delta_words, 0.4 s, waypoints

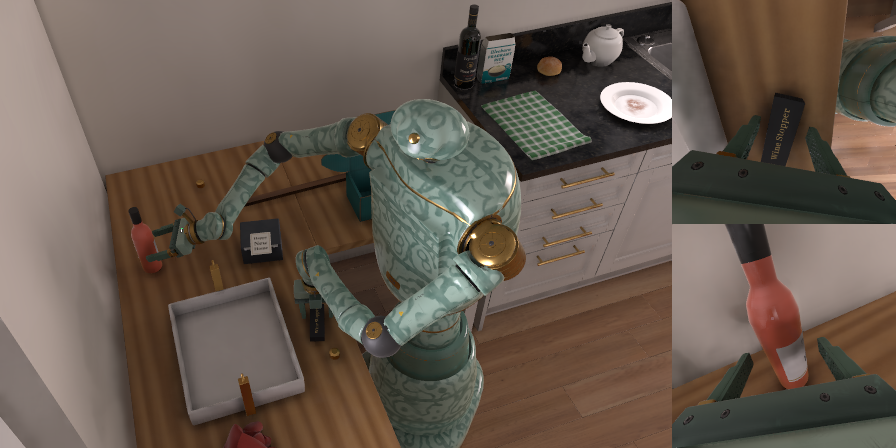R -561 1372 1264, -94 34 -2, -2 0 100, 90. L -83 1433 1059, 1 100 -1, 100 -1 3, 64. Base. Camera 1467, -2 72 70, 100 2 0

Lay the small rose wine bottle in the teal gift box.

R left 32 down 12 near 1 tipaway 0 L down 14
